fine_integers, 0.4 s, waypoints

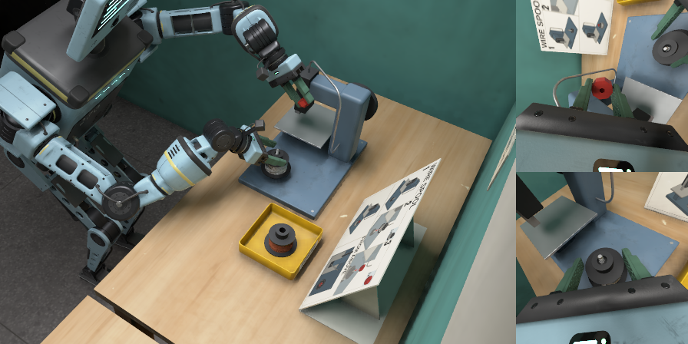R 667 87 103, 59 58 -56, 70 -72 0, 70. L 707 155 266, 72 -10 -69, -66 20 -72, 34. Base. Camera 1027 -904 1164, -26 62 -74, 90 43 4
66686,8748,10264,-23184,-9463,-12302,6954,70694,15509,26636,-15221,19411,-7652,3385,0,0,0

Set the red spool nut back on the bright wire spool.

63417,4394,14655,-23189,-9467,-12323,7037,70013,13561,21722,-17026,21119,-5375,0,5,4,2
